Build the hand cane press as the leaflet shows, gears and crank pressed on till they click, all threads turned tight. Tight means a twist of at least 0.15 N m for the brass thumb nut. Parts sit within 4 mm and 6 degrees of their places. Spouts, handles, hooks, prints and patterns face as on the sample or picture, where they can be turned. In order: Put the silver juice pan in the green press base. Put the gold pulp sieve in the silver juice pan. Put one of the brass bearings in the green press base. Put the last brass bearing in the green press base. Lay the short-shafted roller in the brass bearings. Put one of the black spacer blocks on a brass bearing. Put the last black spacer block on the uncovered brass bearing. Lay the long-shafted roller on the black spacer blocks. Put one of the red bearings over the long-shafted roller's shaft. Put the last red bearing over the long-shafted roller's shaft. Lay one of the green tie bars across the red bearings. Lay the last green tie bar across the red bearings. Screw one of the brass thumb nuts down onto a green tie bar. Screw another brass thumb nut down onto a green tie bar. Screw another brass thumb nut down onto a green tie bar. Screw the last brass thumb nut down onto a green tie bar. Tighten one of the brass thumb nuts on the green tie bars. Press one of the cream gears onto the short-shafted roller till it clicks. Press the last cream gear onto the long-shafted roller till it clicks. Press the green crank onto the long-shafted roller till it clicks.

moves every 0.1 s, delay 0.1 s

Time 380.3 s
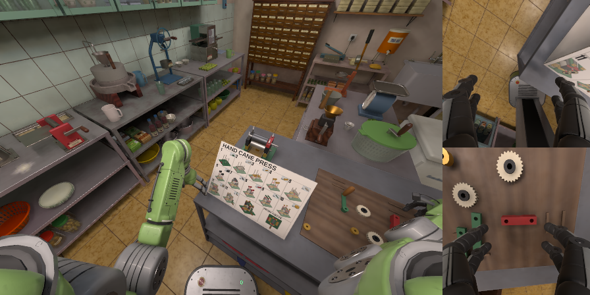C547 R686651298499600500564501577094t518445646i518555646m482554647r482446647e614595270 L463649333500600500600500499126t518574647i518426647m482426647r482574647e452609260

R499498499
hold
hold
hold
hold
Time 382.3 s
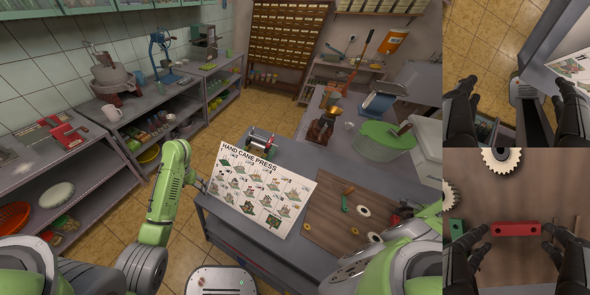C547 R687664299500600500564500577094t518445646i518555646m482554647r482446647e615599270 L463649333500600500600500499126t518574647i518426647m482426647r482574647e452609260

hold
hold
Rt500504500i500494500m500496500r500504500
hold
Ri500494500m500496500r500504500
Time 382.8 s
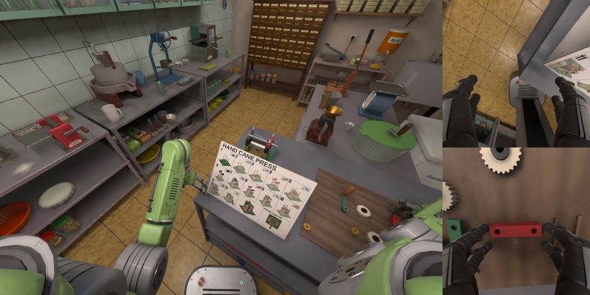C547 R687665299500600500564500577089t518447646i518552646m482552647r482447647e615600270 L463649333500600500600500499126t518574647i518426647m482426647r482574647e452609260

Rt500502500i500494500m500496500r500504500
Rt500502500i500494500m500496500r500505500
Rt500503500i500494500m500495500
Rt500504500i500495500m500495500r500505500
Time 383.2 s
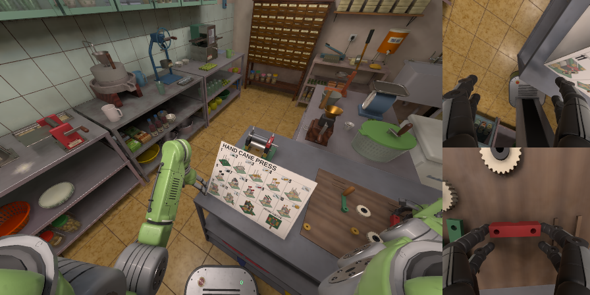C547 R687665299500600500564500577080t518450646i518546646m482547647r482453647e615600270 L463649333500600500600500499126t518574647i518426647m482426647r482574647e452609260

Rt500499500i500500501m500495500r500505500
Rm500495500r500505500
Rm500495500r500505500
Ri500501500m500495500r500505500
